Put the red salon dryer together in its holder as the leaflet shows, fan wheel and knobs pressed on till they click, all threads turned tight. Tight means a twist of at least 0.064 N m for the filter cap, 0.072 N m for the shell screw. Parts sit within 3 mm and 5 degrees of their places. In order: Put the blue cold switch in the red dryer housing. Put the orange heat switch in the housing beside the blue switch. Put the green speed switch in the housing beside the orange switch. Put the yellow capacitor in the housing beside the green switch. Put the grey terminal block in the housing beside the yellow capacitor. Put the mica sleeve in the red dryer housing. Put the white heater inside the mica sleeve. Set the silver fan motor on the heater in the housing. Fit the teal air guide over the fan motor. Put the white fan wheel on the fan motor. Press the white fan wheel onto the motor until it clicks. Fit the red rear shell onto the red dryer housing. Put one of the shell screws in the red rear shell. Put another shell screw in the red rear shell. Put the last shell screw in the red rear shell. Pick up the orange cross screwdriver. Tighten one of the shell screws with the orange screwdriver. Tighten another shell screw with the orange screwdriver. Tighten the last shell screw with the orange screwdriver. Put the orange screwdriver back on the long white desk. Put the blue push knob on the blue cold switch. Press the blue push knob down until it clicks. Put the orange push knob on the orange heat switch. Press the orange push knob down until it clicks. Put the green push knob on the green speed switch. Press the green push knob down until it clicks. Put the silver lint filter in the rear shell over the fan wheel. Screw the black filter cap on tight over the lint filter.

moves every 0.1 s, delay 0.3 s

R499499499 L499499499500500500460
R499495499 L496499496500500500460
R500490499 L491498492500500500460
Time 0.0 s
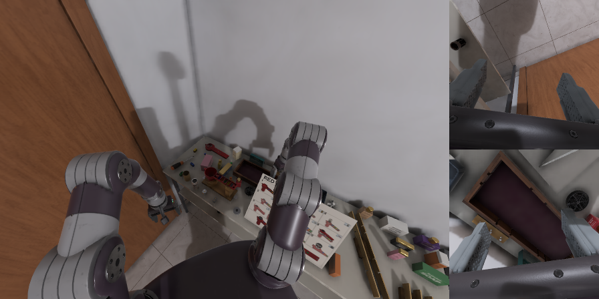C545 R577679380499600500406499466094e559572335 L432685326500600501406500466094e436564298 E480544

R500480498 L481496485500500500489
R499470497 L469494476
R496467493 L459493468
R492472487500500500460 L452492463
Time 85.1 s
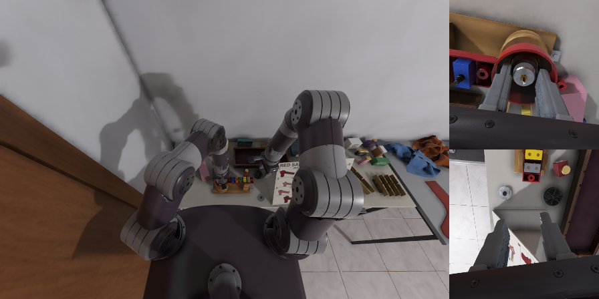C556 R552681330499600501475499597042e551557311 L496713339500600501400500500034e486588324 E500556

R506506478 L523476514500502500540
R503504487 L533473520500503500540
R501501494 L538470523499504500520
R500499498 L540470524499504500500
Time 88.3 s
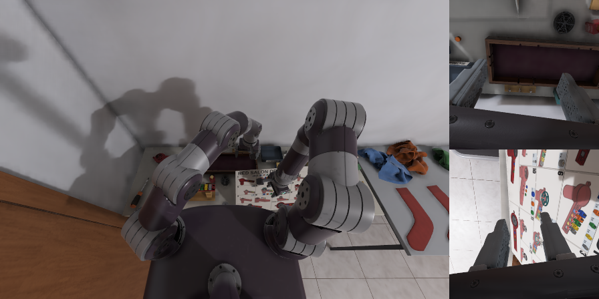C556 R558686313500600500475500597042e557559308 L530680360500600500401500513094e496579319 E500556

B513434500
B513436500
B513438501
B512441501
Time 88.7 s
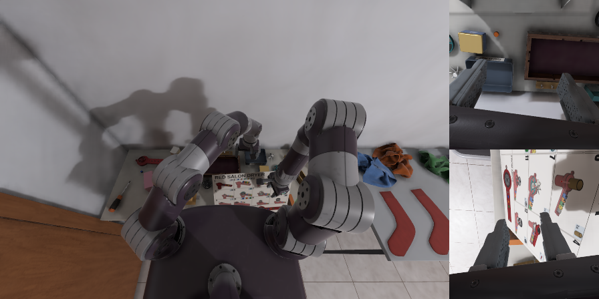C556 R557686313500600501475499597042e556559308 L530680360500600500401500513094e496579319 E500556

B511444500
B511448500
B510453500
L498499499 B508458500
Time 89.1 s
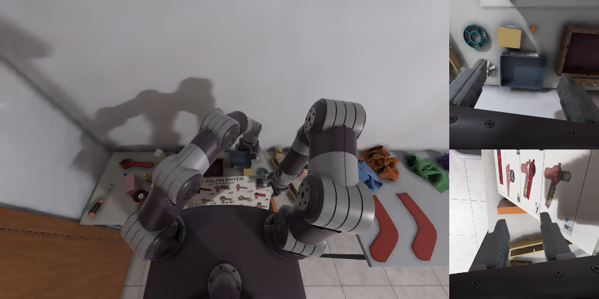C556 R557686313500600500475500597042e556559307 L530680360500600500401500512094e496579319 E500556

B507464500
B506469500
B505474500
B504481500
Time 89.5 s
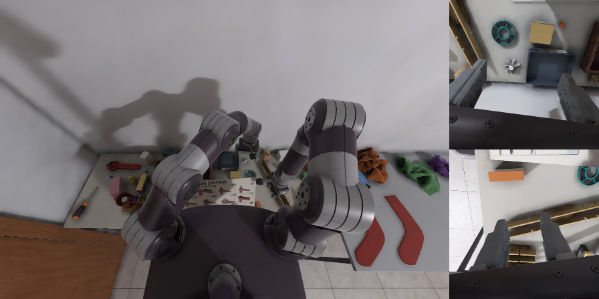C556 R557686313500600501475499597042e554559307 L529680360500600500401500512094e494579318 E500556

B503488500
R498499499 B501494500
hold
hold
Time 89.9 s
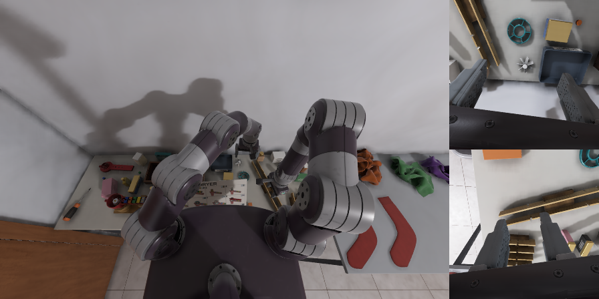C556 R557686313500600501475499597042e555559308 L529680360500600500401500513094e495579319 E500556

hold
hold
hold
hold
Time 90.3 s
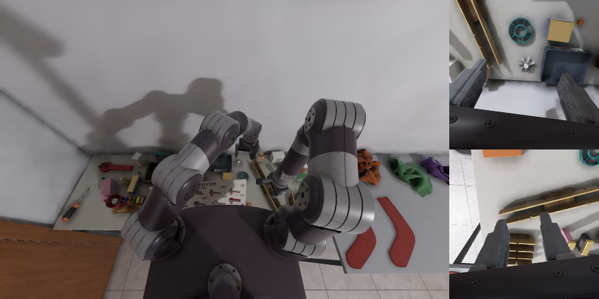C556 R558686313500600501475499597042e557559308 L530680360500600500401500513094e497579319 E500556

hold
hold
L499506498
L500515497
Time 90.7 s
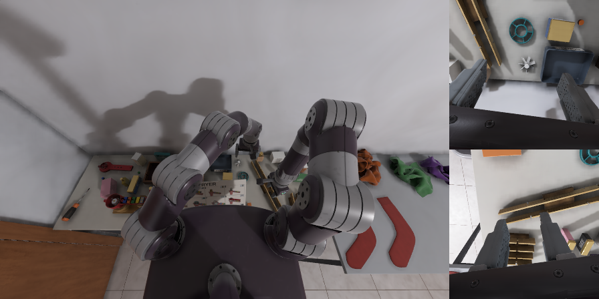C556 R557686313500600501475499597042e556559308 L530680360500600500401500513094e496579319 E500556

L501528496
L502540496
L503550495
L503554493
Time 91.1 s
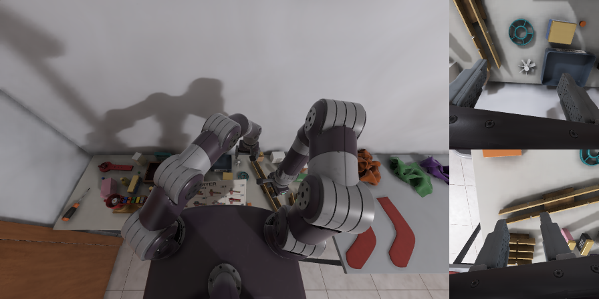C556 R558686313500600501475499597042e557559308 L531687360500600500401500512094e498584320 E500556

L502548493
L501537495501499499500
L500525497
L500515498
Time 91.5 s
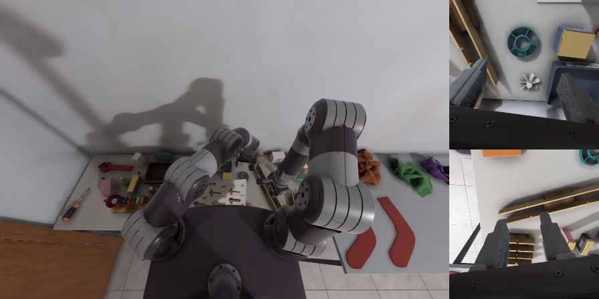C556 R557686313500600501475499597042e556559308 L532711357499600500401499512094e502602322 E500556

L500506498
hold
L499499499
hold
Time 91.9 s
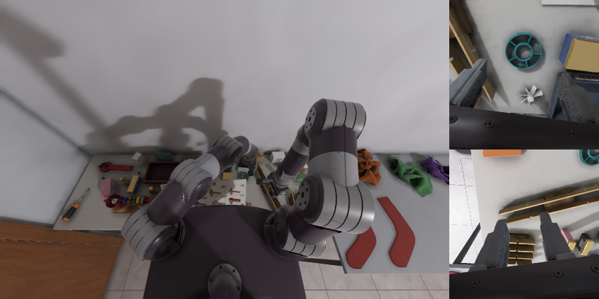C556 R557686313500600501475499597042e557559308 L533717357500600500401500511094e502609322 E500556

L499500499500500500486
L499504499
L499510500
L498520500
L499529500501500499500
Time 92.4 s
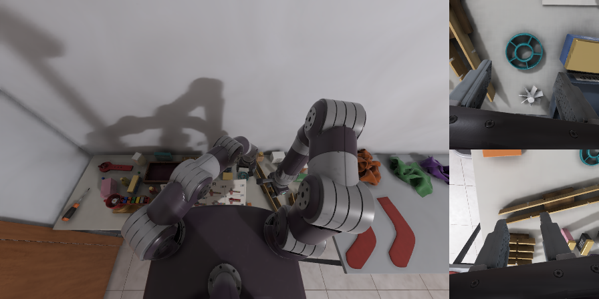C556 R558686313500600501475499597042e557559308 L533718357500600500401500511080e502609322 E500556

L499533499
L499532499
L499527499
L499520499
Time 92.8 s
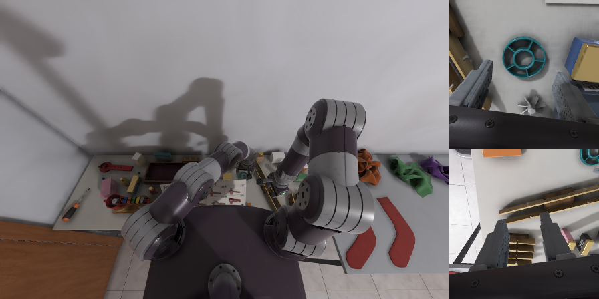C556 R557686313500600501475499597042e556559308 L533732357500600500401500512080e502621322 E500556

L499513499
L500507499
hold
L499500499
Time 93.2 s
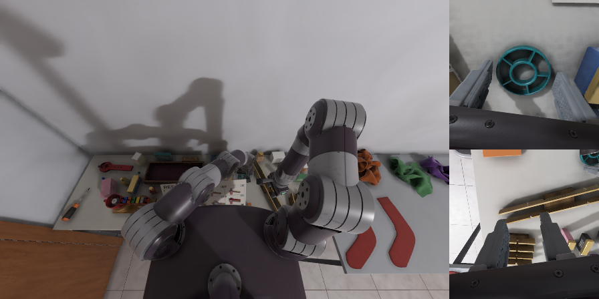C556 R558686313500600501475499597042e557559308 L533740357500600501401500512080e500633320 E500556

hold
L499499500500500500490
hold
L499499499
hold
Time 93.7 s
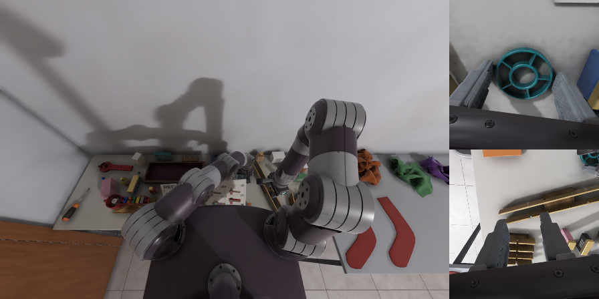C556 R558686313500600501475499597042e556559308 L533741357501600501401500512080e500634320 E500556

hold
hold
hold
hold
hold
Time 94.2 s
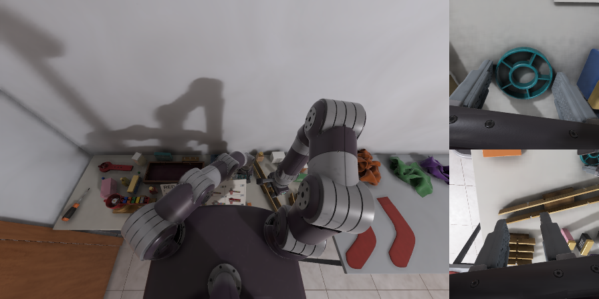C556 R558686313500600501475499597042e557559308 L533741357500600501401500511072e500634320 E500556

hold
L499493499
L500484499
L500471499
L499459500
L499448500
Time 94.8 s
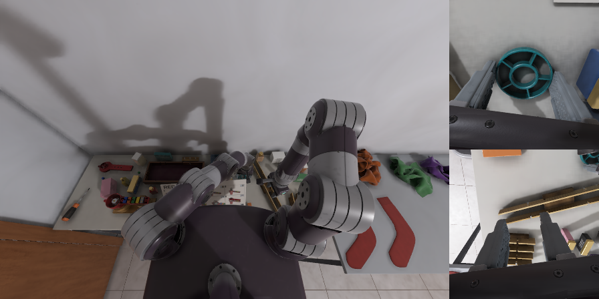C556 R558686313500600501475499597042e557559308 L533739357501600501401501512072e501630321 E500556

L499443499
L495448499
L487458500
L473472501
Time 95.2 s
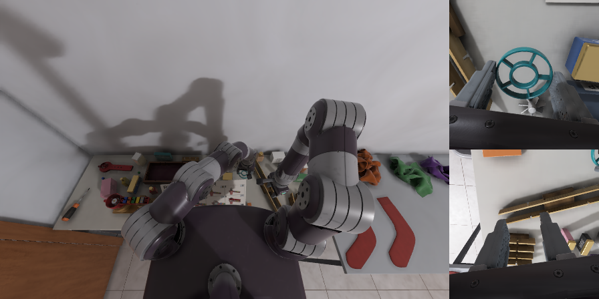C556 R557686313500600500475500597042e556559308 L533720357501600501401501512072e502607322 E500556

L459485502
L446493503499499500500
L439497503
L436499502500499501500
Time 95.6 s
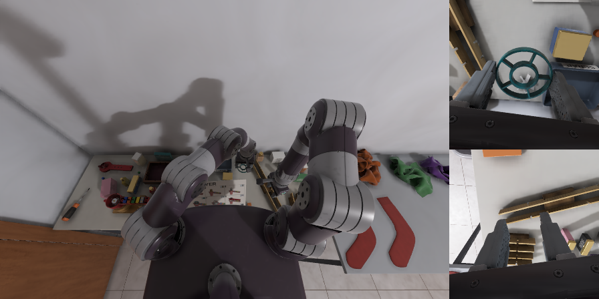C556 R557686313500600500475499597042e556559308 L524704358501600501401501512072e495592323 E500556

L436499502500499501500
L437499503500499501500
L435499503500499501500
L435500502500499501500
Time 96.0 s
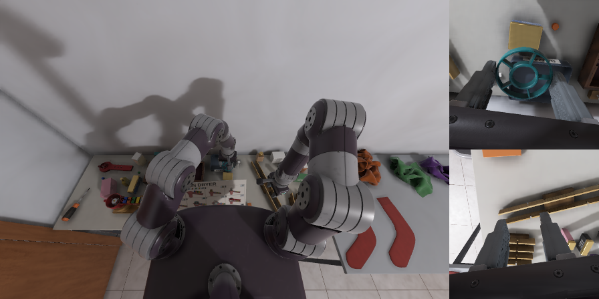C556 R558686313500600501475500597042e557559308 L498703360501600501401501510072e480586328 E500556

L436500502500499501500
L437500500500499501500
L436499498500499501500
L436499494500499501500
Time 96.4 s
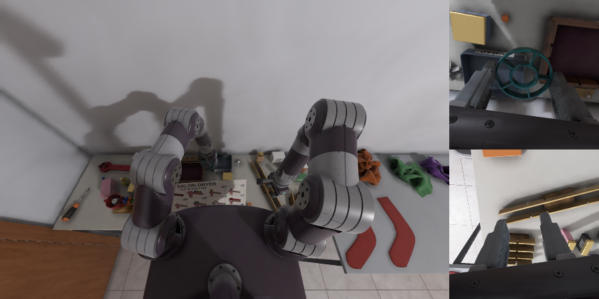C556 R558686313500600501475499597042e557559308 L467703362501600501400501508072e462584332 E500556

L437499490500499501500
L437499486500499501500
L439500482500499501500
L441500478500499501500
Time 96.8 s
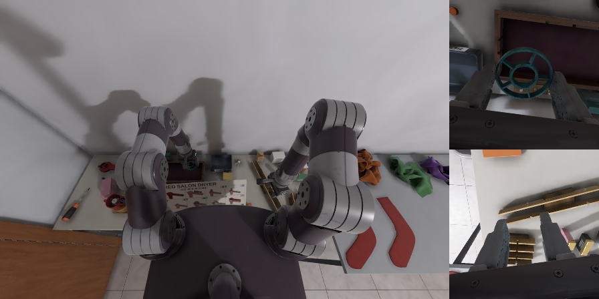C556 R558686313500600501475499597042e557559308 L443703360501600501400501507072e442583331 E500556

L442499474500499501500
L444499470500499501500
L445500467500499501500
L446500465500499501500
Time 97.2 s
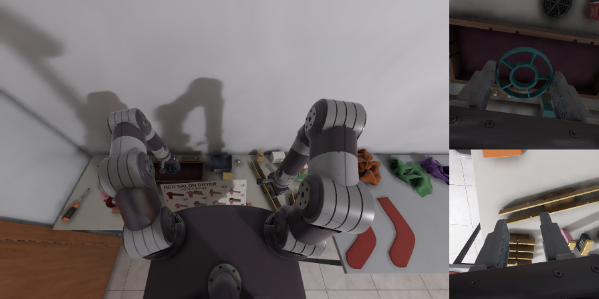C556 R558686313500600501475500597042e557559308 L413703351501600501400501505072e424583325 E500556

L447499464
L447499464499499501500
L448499465499498501500
L448499464
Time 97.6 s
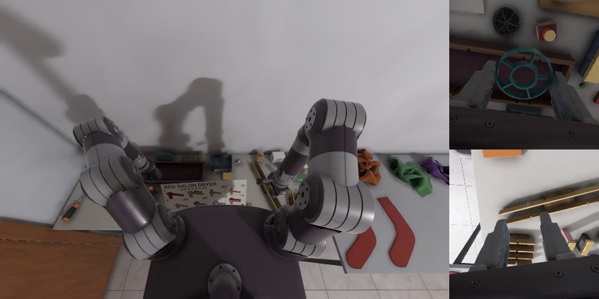C556 R558686313500600501475500597042e557559308 L392703338501600502400501504072e407583314 E500556

L448499464500499501500
L450500465
L453500468500499501500
L461502473
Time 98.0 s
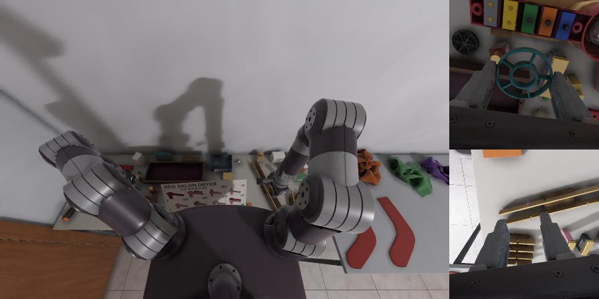C556 R558686313500600501475500597042e558559308 L369703323501600501400501502072e393586302 E500556

L471505479
L482507487
L493507494
L498504499
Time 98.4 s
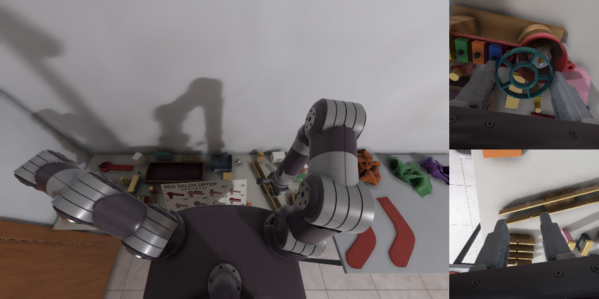C556 R558686313500600501475499597042e558559308 L350704311501600502400501501072e385592293 E500556

hold
hold
hold
hold
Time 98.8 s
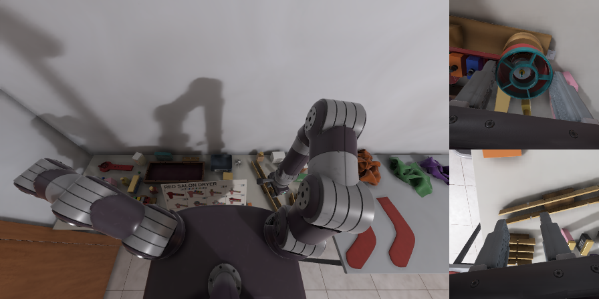C556 R558686313500600501475500597042e558559308 L347707309501600501400501501072e384594292 E500556

hold
L502498499
hold
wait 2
L502500504499500501500
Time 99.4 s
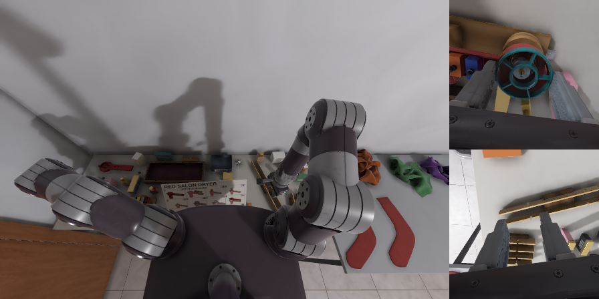C556 R558686313500600501475500597042e558559308 L347707309500600501400500501072e384594292 E500556

L502501507
L502505505499500501500
L502508502
L501507500
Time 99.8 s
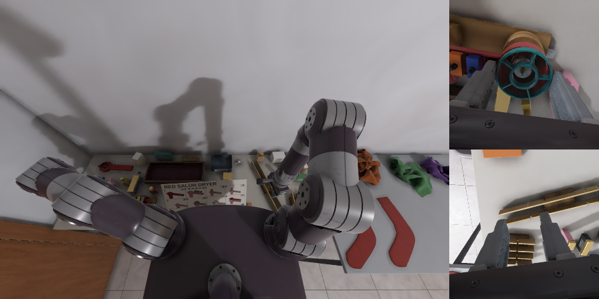C556 R558686313500600501475500597042e558559308 L347708311499600500400499501072e385595293 E500556

L501505499
L501502499
hold
hold
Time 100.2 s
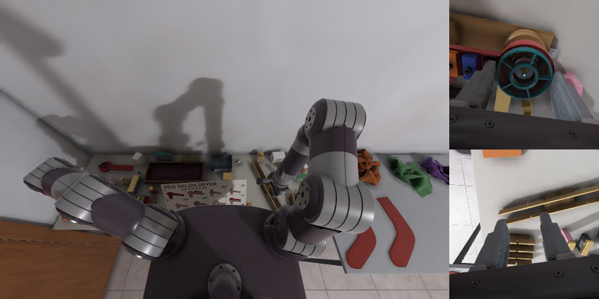C556 R558686313500600501475500597042e558559308 L347711311499600500400499501072e385598294 E500556

R499502504500500500508 L501500499
R496505511e495505511 L501501499500500500506
R492509521 L501501499
R488513532
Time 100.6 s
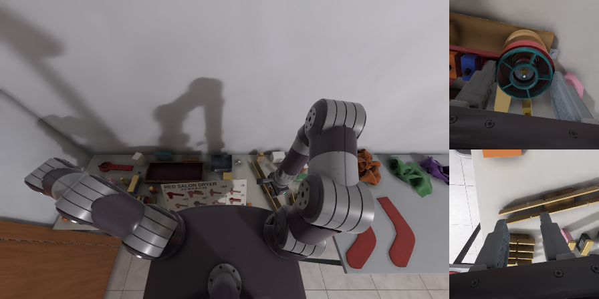C556 R558687314500600501475500597050e557560309 L347711311499600500400499501072e384598294 E500556

R484517542 L501496500
R481519548 L501492500
R480520551 L501492499
R480520552 L501493499
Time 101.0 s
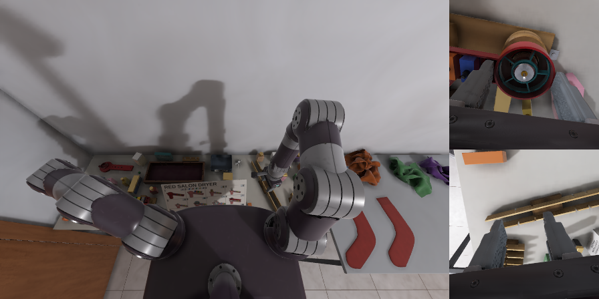C556 R551694330500600500475500597050e552567318 L348712311499600500400499501078e384598294 E500556

R480520551
R479521551
R479521551
R480520551
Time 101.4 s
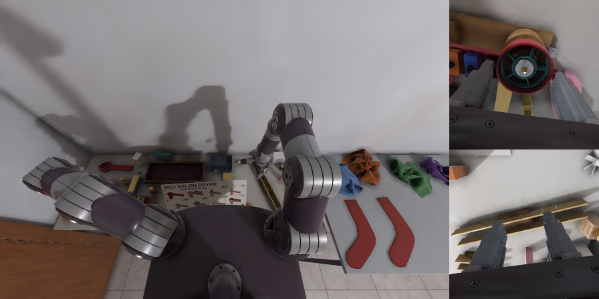C556 R543702350501600499475501597050e545579328 L348710311499600500400499501078e385596294 E500556

R482519549
R483518544
R486514537e491532514 Le501501500
R489511529
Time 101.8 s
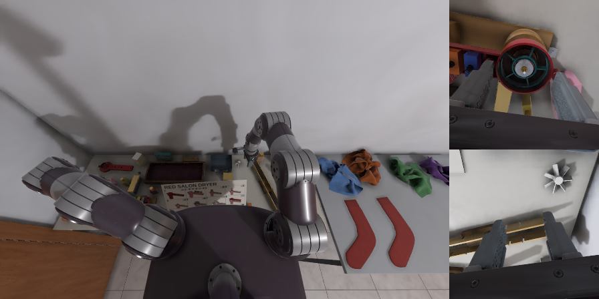C556 R534712372500600499475501597050e539596336 L348710311499600500400499501078e385596294 E500556

R494507519
R497504511
R499501505
hold
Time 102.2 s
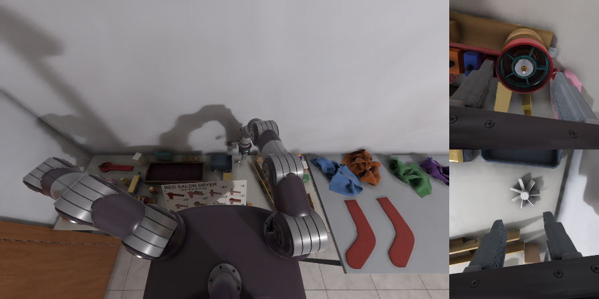C556 R528718385500600500475501597050e536609340 L348710311499600500400499501078e385597293 E500556

hold
hold
hold
hold
R503499499
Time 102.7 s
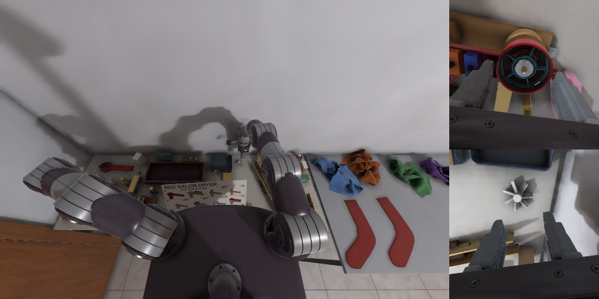C556 R528718387500600500475500597050e536610340 L348710311499600500400499501078e385597293 E500556

hold
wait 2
R498502495500499500473
R495507492
R494518491500500500500
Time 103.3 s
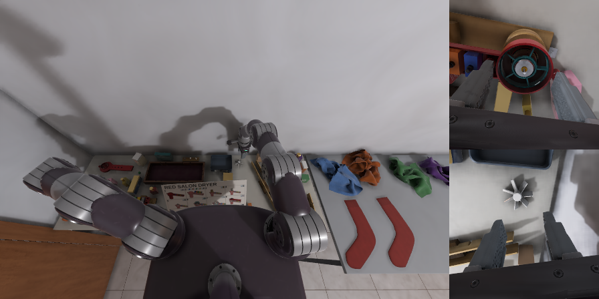C556 R528718387500600500475500597050e536610340 L348710311499600500400499501078e385597293 E500556

R496529492
R499534495
R500533498
R501527499
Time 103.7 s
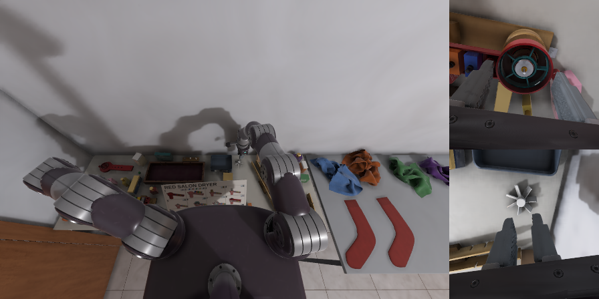C556 R526724385500600500475500597023e534616340 L348710311499600500400499501078e385597294 E500556

R501520499
R501512500
R501507499
hold
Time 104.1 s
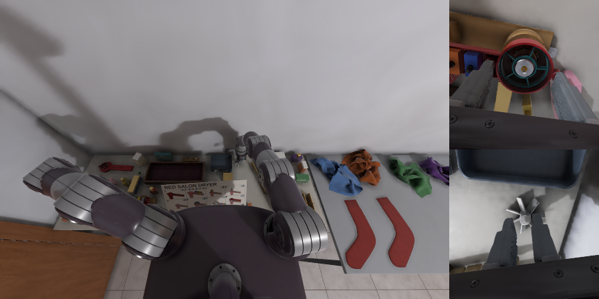C556 R526739384500600500475500597023e534630338 L348710311499600500400499501078e385597293 E500556

R501500499
hold
R501499499500500500487
hold
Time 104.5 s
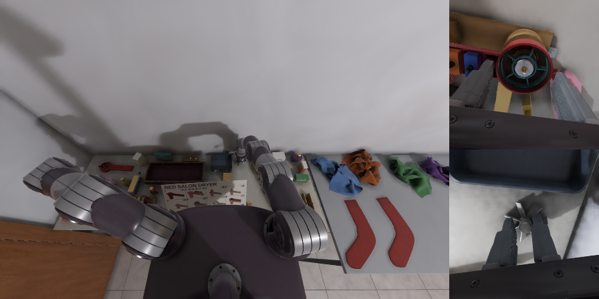C556 R526741384500600500475500597023e535633337 L348710311499600500400499501078e385597293 E500556

hold
hold
hold
R501499499500500500495
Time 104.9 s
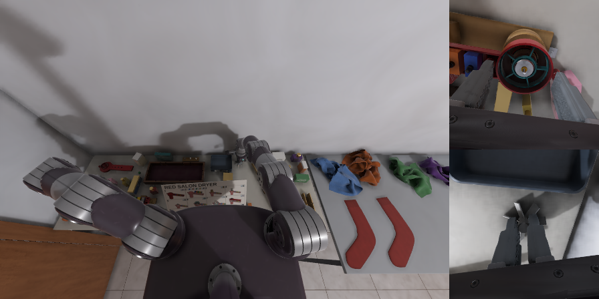C556 R526741384500600500475500597014e535633337 L348710311499600500400499501078e385597293 E500556

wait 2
R500493499 L502492499
R500484500 L506487499
R501470500 L518485500
R501459498 L532485501
R500452497 L548487502
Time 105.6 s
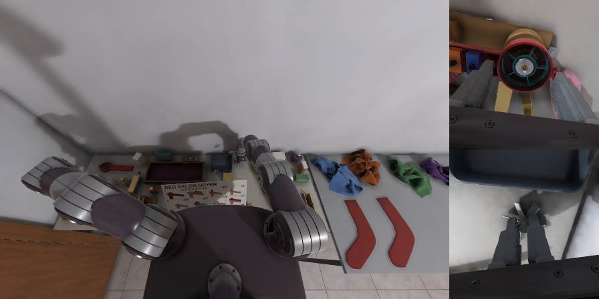C556 R526736384500600500475500597014e535629338 L350707311499600500400499501078e386594293 E500556

R498452495 L559490502
R491462488 L561491502
R482477480 L558492501501500499500
R471487470 L550493501
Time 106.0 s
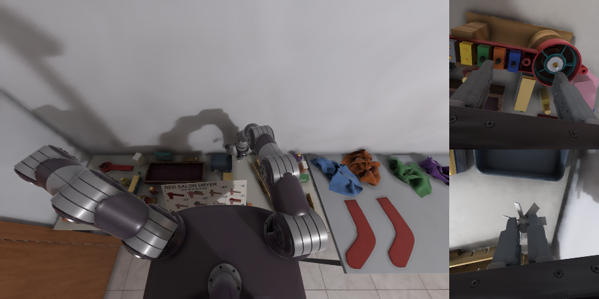C556 R525719383500600501475499597014e534608339 L368702312498600500400498501078e394582297 E500556

R464492461 L538495501
R461494457500500501500 L526497500
R461494458 L516497500
R467495464 L508498500
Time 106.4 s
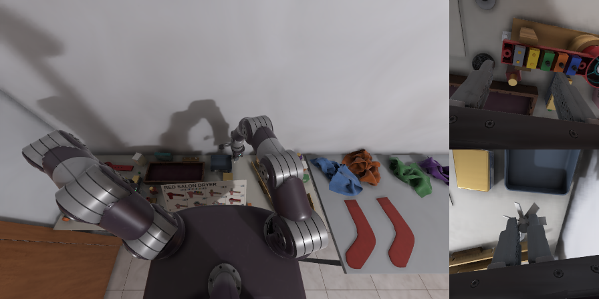C556 R513712371501600501474500597014e524596335 L389700313498600501400498501078e403576301 E500556

R475497471
R483498481
R490498488
hold
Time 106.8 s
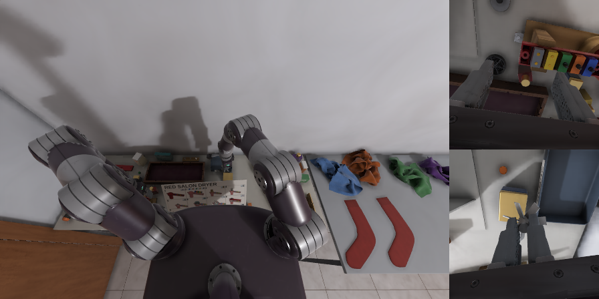C556 R499710356500600501475499597014e514590328 L393699313499600501400499501078e406575302 E500556

R500499498
hold
hold
B500502500
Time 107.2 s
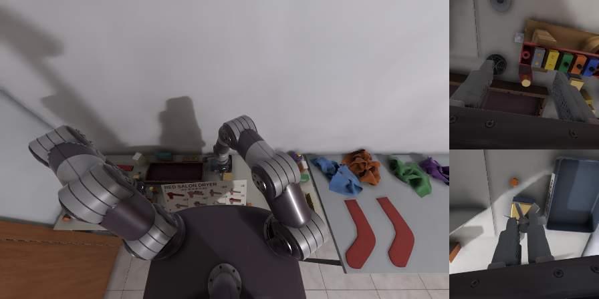C556 R496710353500600500475500597014e512589326 L393699313499600501400499501078e406575302 E500556

B500507500
B500513500
B500521500
B500528500
B501534500
